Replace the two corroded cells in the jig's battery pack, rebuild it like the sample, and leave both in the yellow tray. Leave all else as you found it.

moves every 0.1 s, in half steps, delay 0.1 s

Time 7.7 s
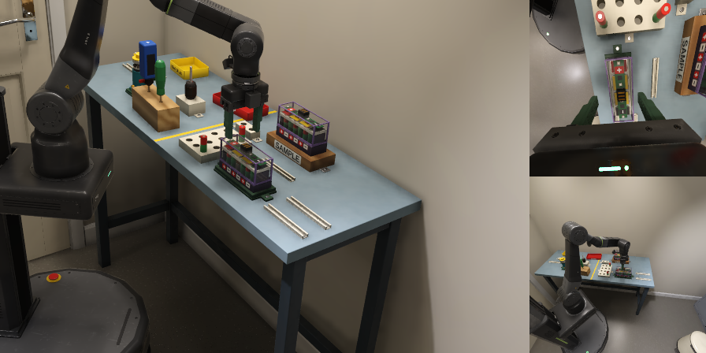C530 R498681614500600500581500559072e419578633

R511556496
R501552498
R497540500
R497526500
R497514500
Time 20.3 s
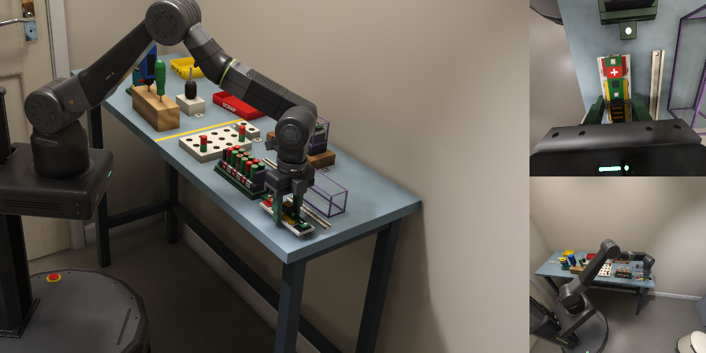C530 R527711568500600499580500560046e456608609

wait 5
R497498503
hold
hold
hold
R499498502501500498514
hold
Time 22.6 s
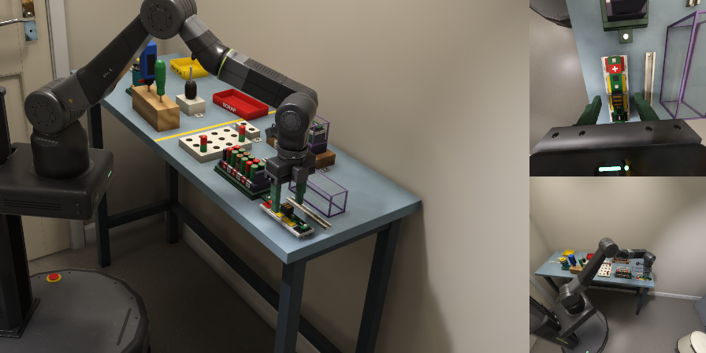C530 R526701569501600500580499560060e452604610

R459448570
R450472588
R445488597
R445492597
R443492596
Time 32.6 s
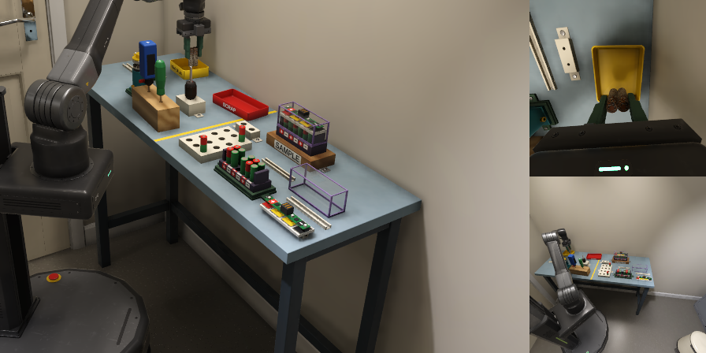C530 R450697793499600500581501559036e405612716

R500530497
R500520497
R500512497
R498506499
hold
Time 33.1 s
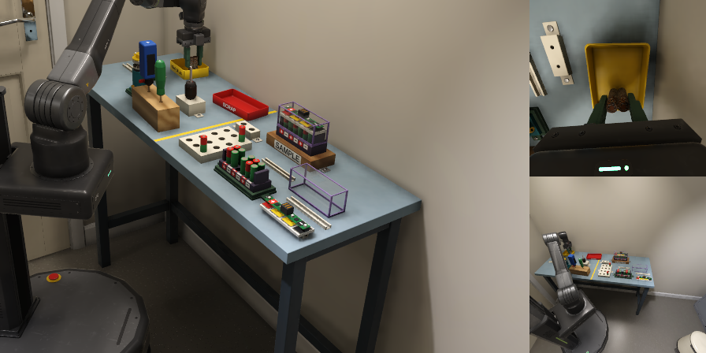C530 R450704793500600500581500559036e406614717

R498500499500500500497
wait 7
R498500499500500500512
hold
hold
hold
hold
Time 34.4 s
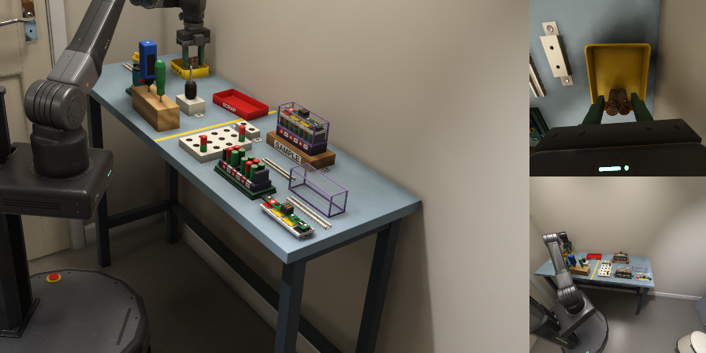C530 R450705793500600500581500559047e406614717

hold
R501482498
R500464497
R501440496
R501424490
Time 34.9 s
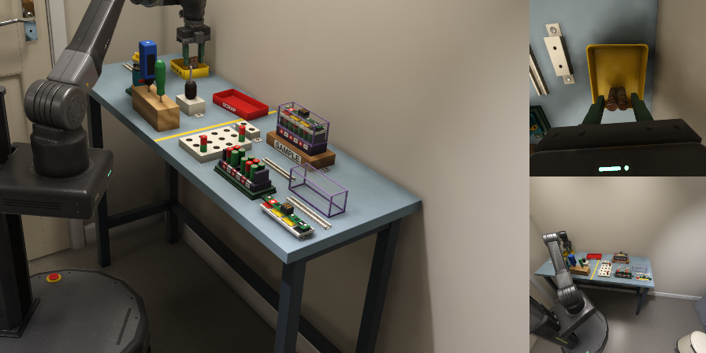C530 R450701793500600500581500559047e406613717

R509416471
R517422446
R524440421
R530456405
R532464399
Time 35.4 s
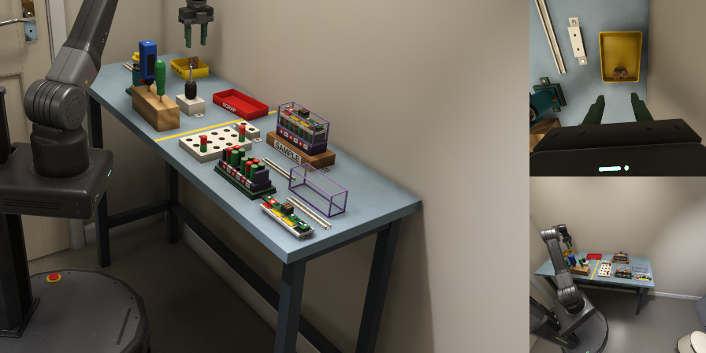C530 R454682782500600500581500559047e405601706

R532466399
R531466401
R532466399500500500497
R532472396
R532478396
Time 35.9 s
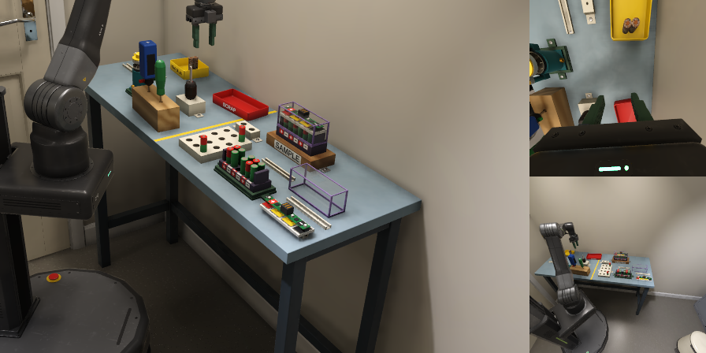C530 R462674759500600501581500559047e406587687

R534484398
R535488396
R535492396
R535496396498500499497
R535498396
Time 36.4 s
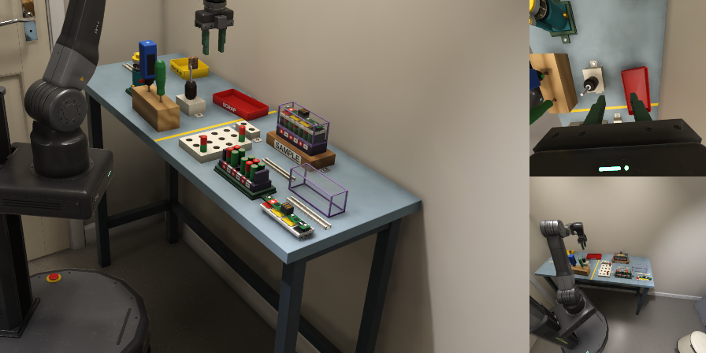C530 R472669728500600501580500559044e406580671

R535498393498500499497
R535498393
R535502396500500500497
R535512399
R534524400
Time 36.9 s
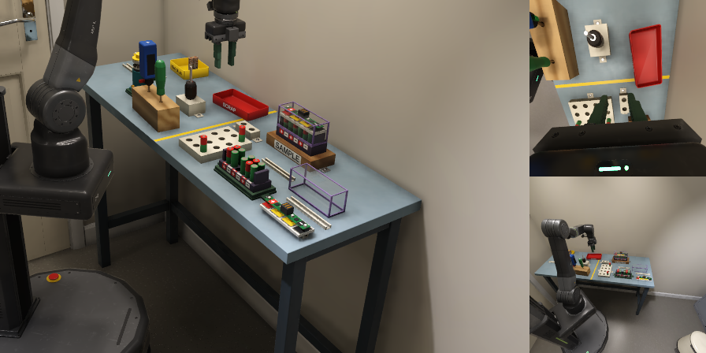C530 R482669700500600501580499559035e406576659

R531536404
R529548409
R529554409
R529554412
R526548422
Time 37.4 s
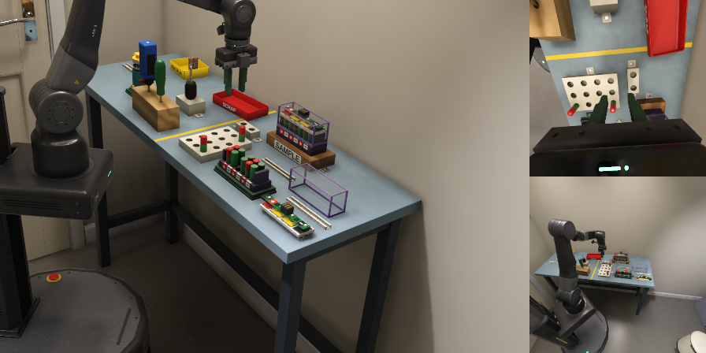C530 R491680675500600501580500559035e413577653

R521540434
R514528452
R509516468
R503508484
hold
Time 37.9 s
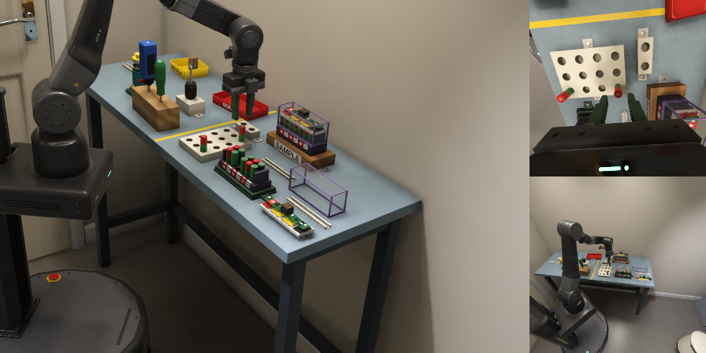C530 R497690659500600501580500559035e420580650

hold
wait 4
R497498500
hold
hold
R497500500
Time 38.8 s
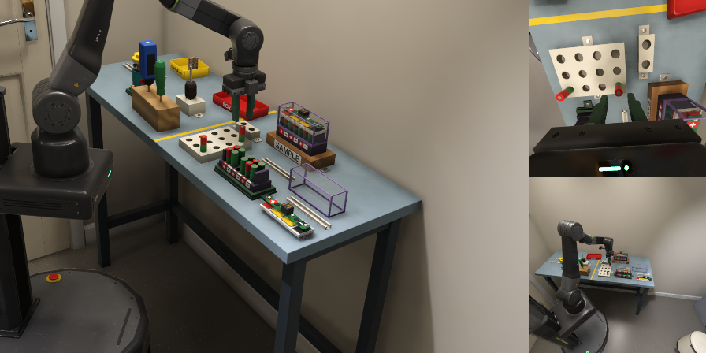C530 R497690659500600500580500559035e421580650

hold
R498502499
R500516500
R502534501499500502500
R500540503
R500534500
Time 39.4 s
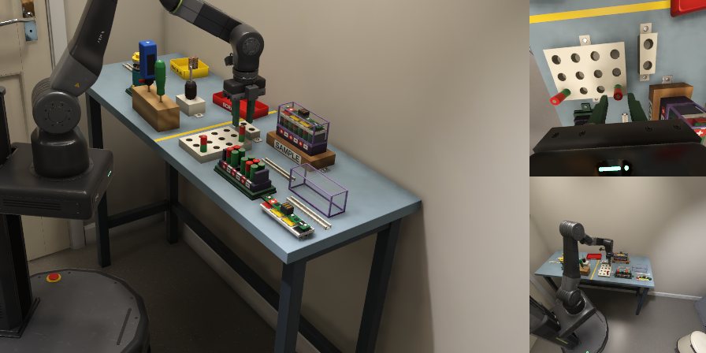C530 R497695659500600500580501559035e423581651

R498518499
hold
hold
R498498499500500500477
hold
hold
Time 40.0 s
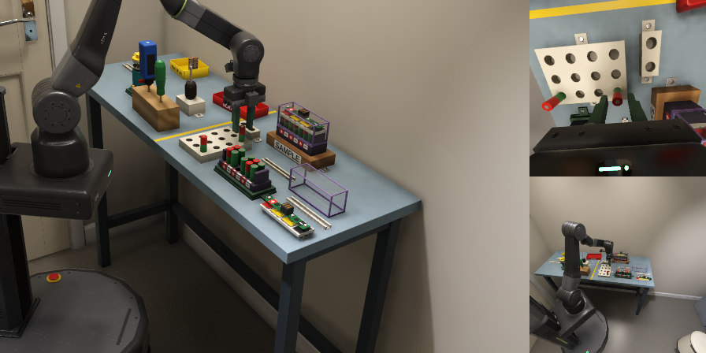C530 R498699659499600500580501559035e426583652

hold
hold
hold
R497498500501500498494
hold
hold
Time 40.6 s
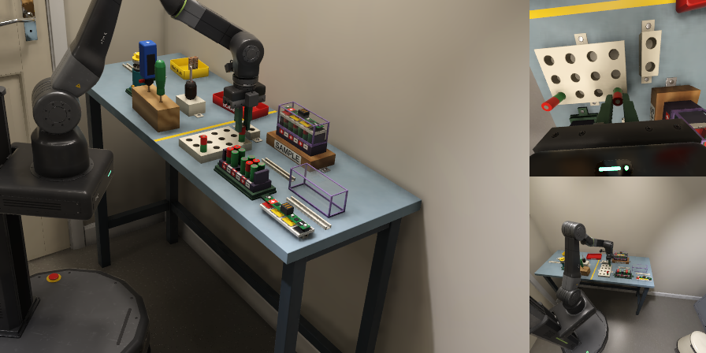C530 R497699659500600500580500559017e426583652

hold
R498484499
R498466499
R498450499
R498440499
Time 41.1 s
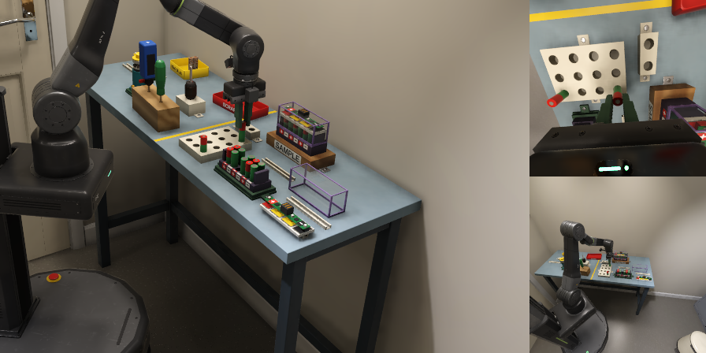C530 R497695659500600500580500559017e424581651

R498434493
R499434486
R500450463
R505468439
R507486414
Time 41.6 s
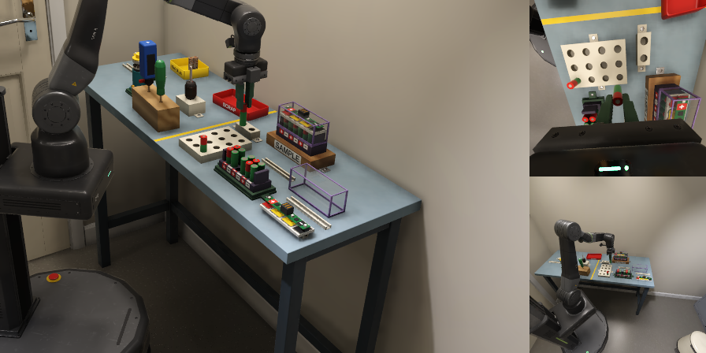C530 R498680654500600500580500559017e417578647

R508496400
R506500396
R507500399
R506500409
R506500424
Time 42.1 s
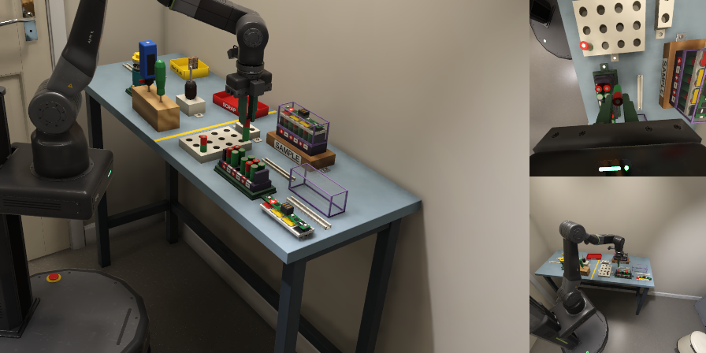C530 R501679628500600501580500559017e418578638

R502500447
R500498466
R499498483
hold
hold
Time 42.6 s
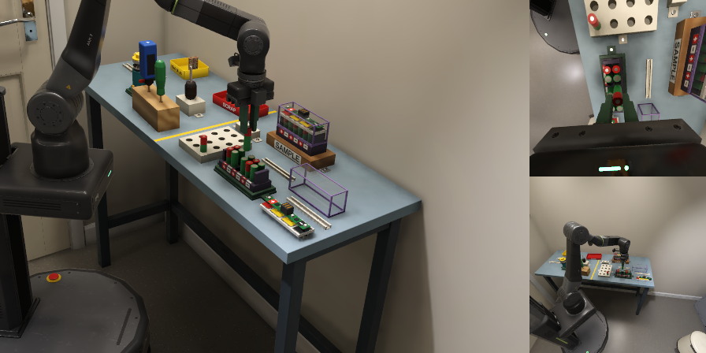C530 R501679617500600500580500559017e421579634

hold
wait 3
R499510502
R499526502
R497540500
R498546499
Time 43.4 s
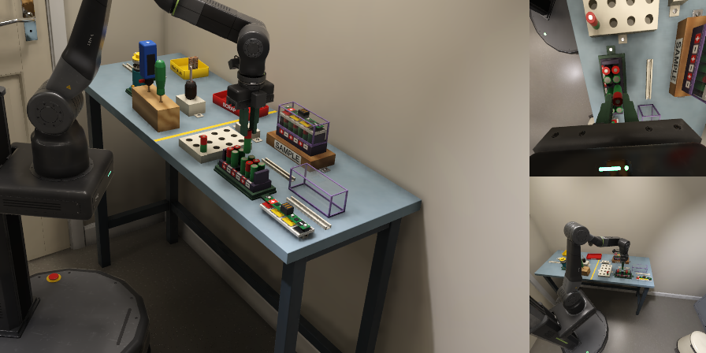C530 R502682617500600500580500559017e422579634

R498538499
R497528500
R497520500
R497518500
R497518500
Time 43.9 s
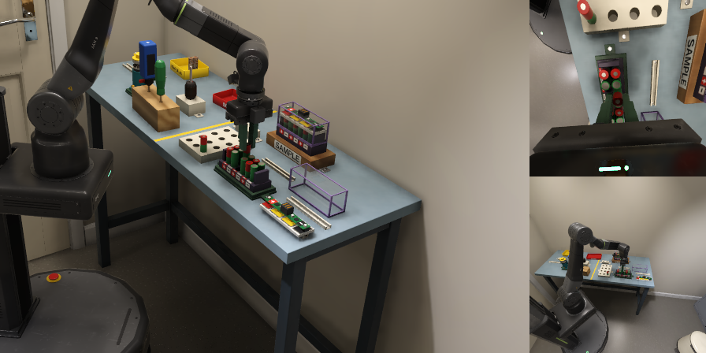C530 R502691617500600500580500559017e426581634

R497522500
R497522500
R499518502
R497508500
hold
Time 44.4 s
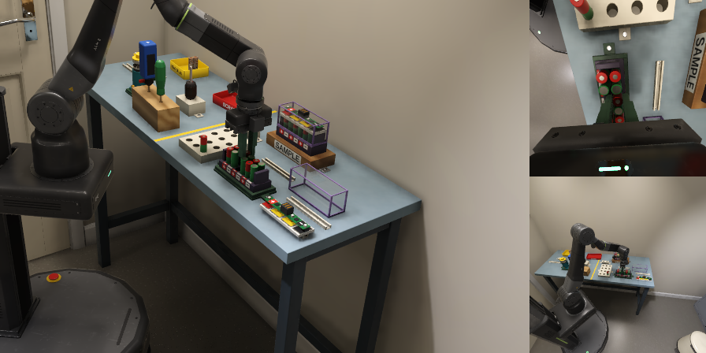C530 R501697617500600500580500559017e429583634

R497498500500500500500
hold
R499498502500500500510
R499498502500500500508
hold
hold
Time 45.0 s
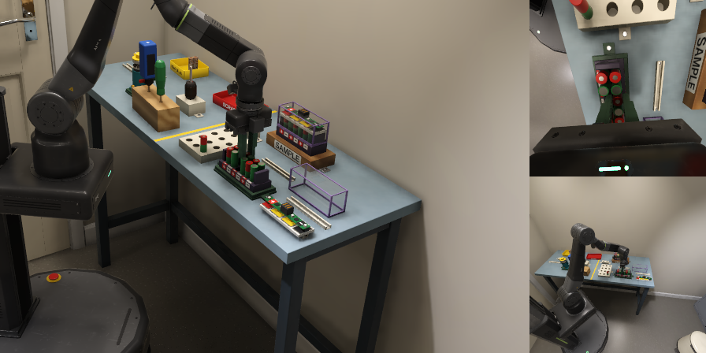C530 R501698617500600500580500559026e429583634

R498500499
hold
hold
hold
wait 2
R497482500
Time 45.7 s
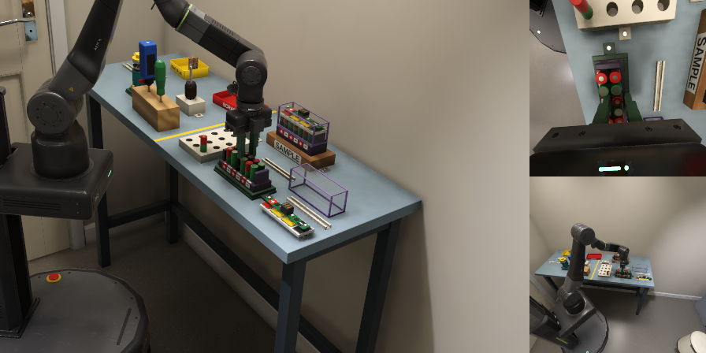C530 R501698617500600500580500559025e429583634

R496464502
R485452511
R469454524500500500509
R445470540
R427488556
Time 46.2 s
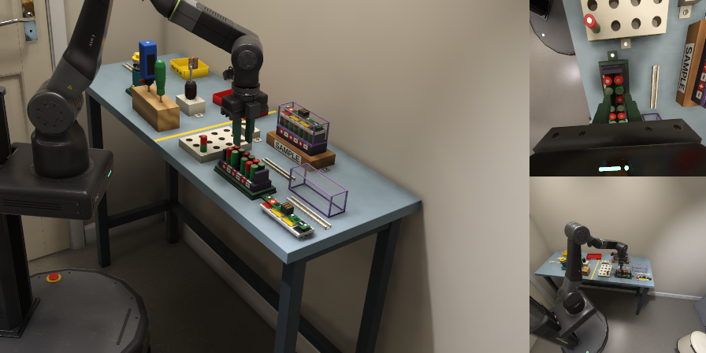C530 R497688620500600500580500559025e422579635

R413498566
R412498567
R421500559
R436502548
R459510531
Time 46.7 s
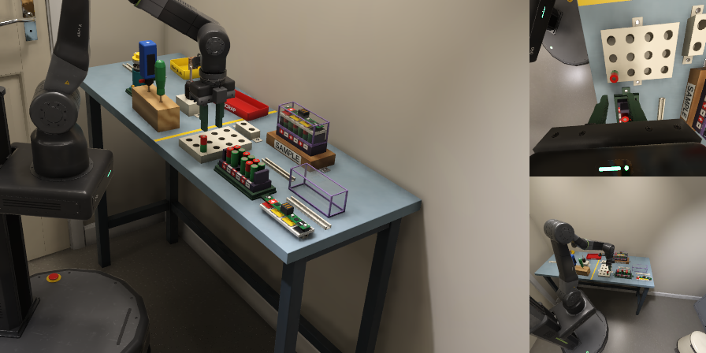C530 R476688637501600499580500560034e404573639

R479516516
R492514506
hold
hold
hold
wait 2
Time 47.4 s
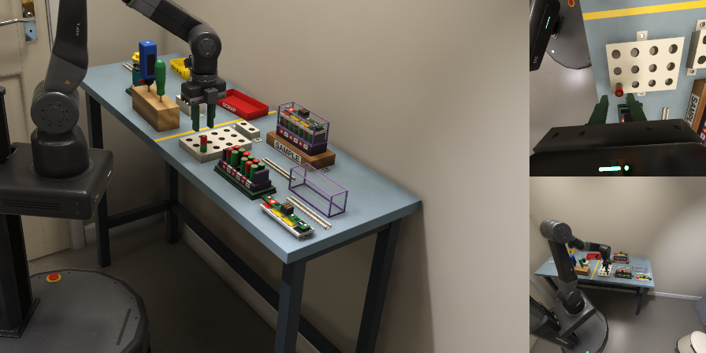C530 R471690640500600500580500559034e401572640

hold
R500500500
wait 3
R502514501
R504526501
R503530500
R500526500
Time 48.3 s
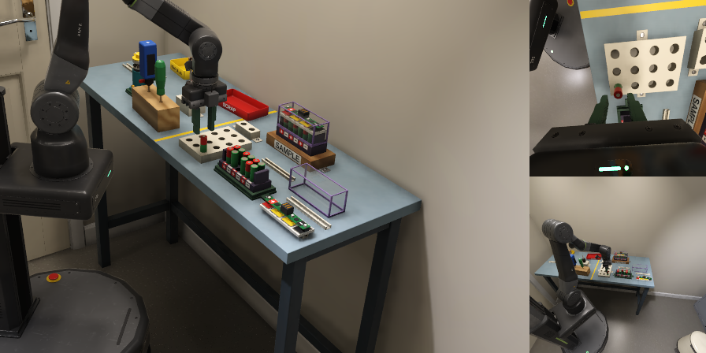C530 R472693640500600500580500560034e403573641

R500516500
hold
hold
R497498500500500500479
hold
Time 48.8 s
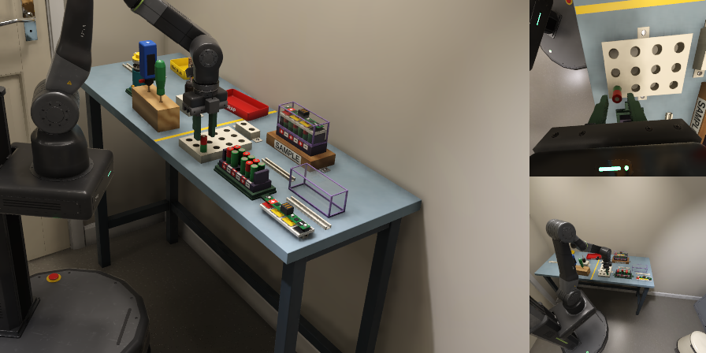C530 R472697640500600500580500559034e406574642

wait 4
R498500499500500500494
hold
hold
R500482500
R500464500
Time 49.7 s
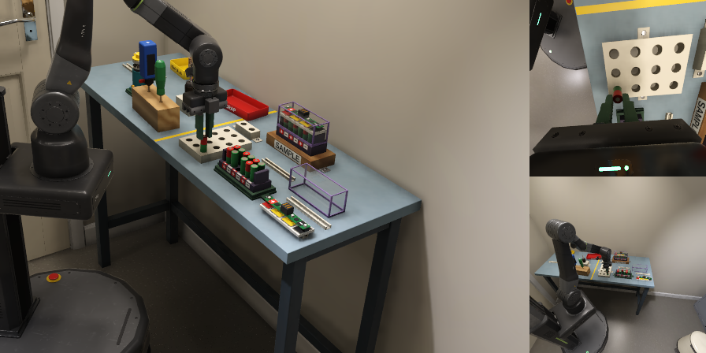C530 R472697640500600500580500559017e406574642

R498448499
R500436497
R504430493
R513434485
R534456463
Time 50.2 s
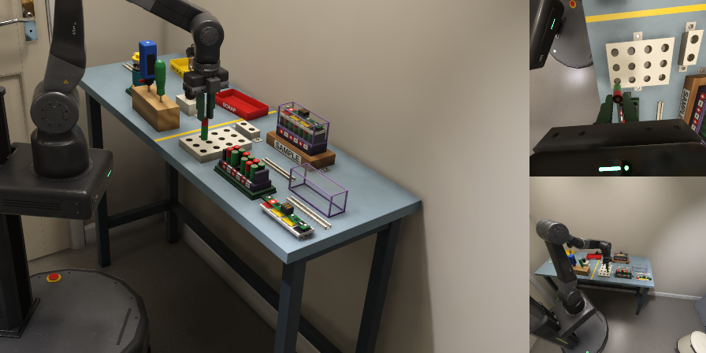C530 R473681639500600500580500560017e397571639

R553478443
R566494427
R571500421
R567502426
R556500437
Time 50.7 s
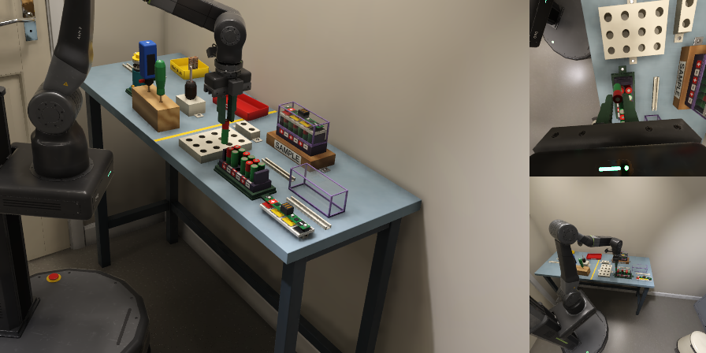C530 R489677623499600500580500559017e407574636

R539500454
R524498471
R512498486
hold
hold
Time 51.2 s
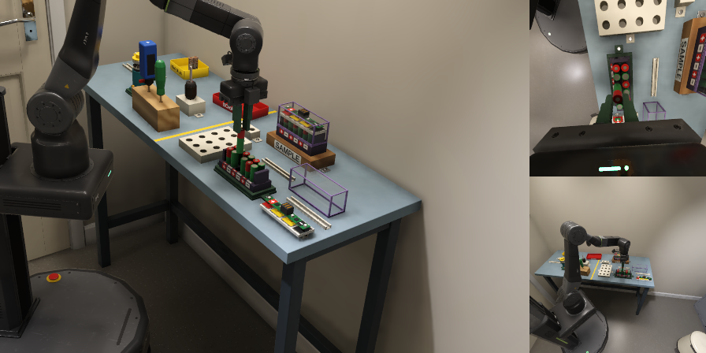C530 R497677613500600500580500560017e417577633

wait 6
R496498502
hold
hold
hold
R500514500
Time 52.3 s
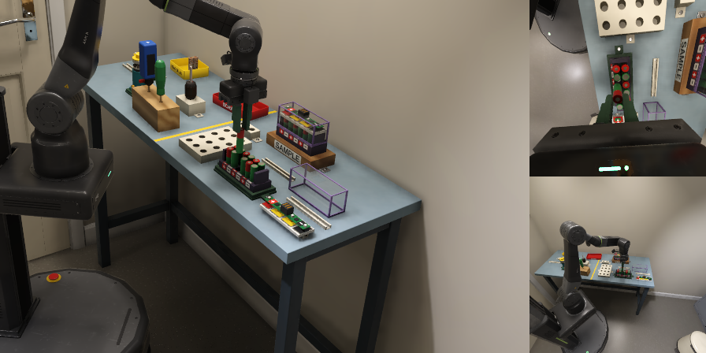C530 R497677614500600500580500560017e417577633

R500530500
R500544500
R497548500
R497540500
R497526500
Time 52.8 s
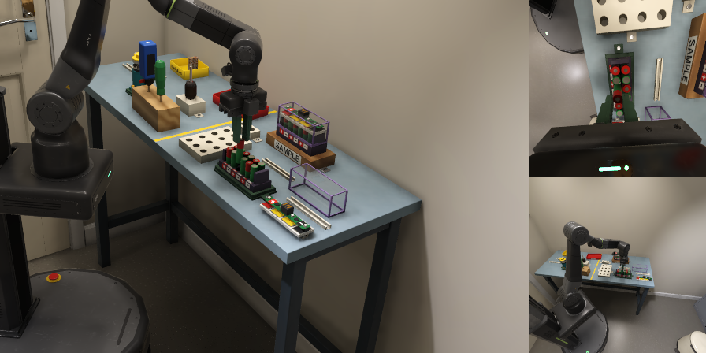C530 R497686614500600500580500560017e421579633

R497520500
R497520500
R497522500
R497520500
R497510500
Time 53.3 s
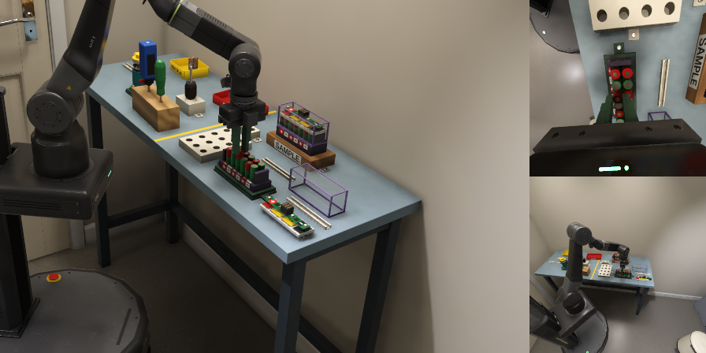C530 R497693614500600500580500560017e424580633

R497502500
hold
hold
R497498500500500500510
R497498500500500500508
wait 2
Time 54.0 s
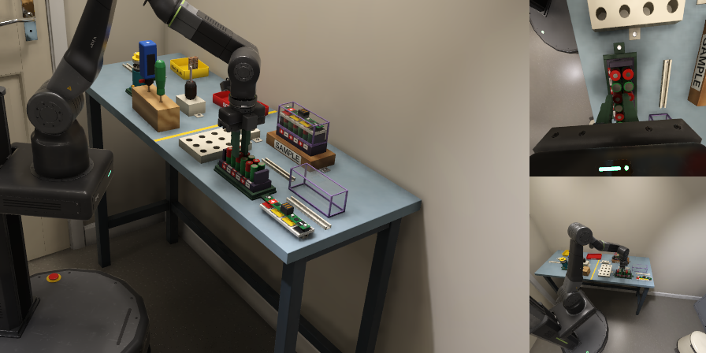C530 R497695614500600500580500560021e425581633

hold
hold
hold
hold
R500484497
R504470493500500500539
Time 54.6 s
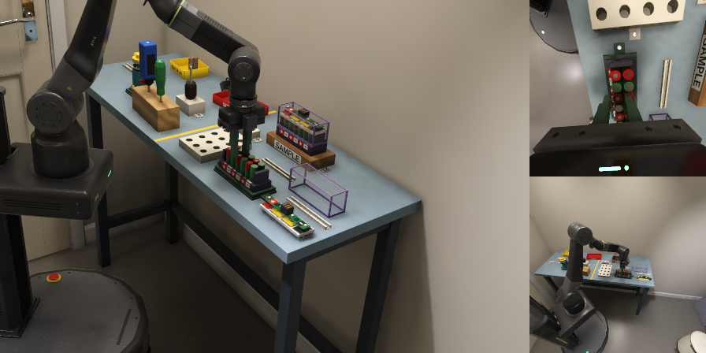C530 R497694614500600500580500560025e425581633

R512468476
R525476458
R540486437
R548496421
R552500413
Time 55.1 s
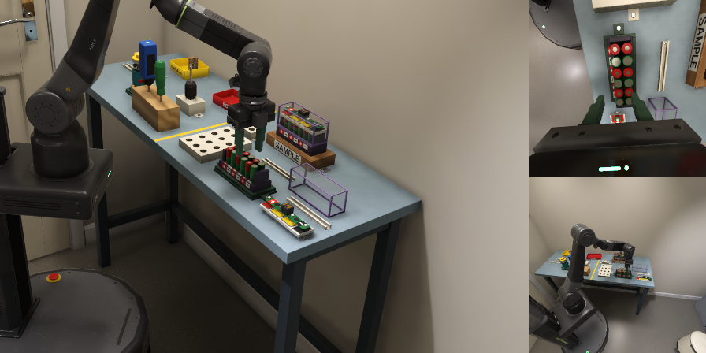C530 R504688603500600500580500559059e427582629

R553498412
R556498411
R555500413
R551504417
R546512424
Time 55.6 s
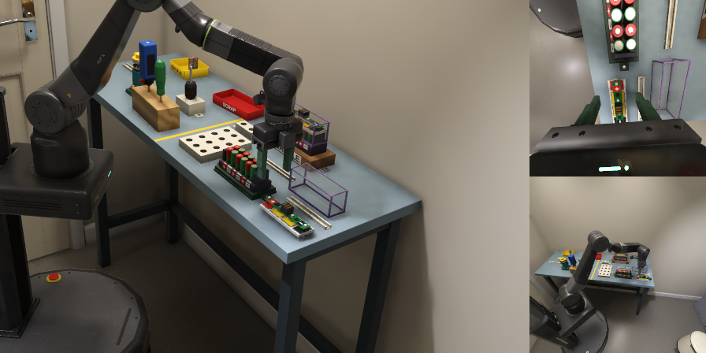C530 R520689579499600500580500560064e442593618

R533530445
R520546467
R507544488
R501530498
R497514503
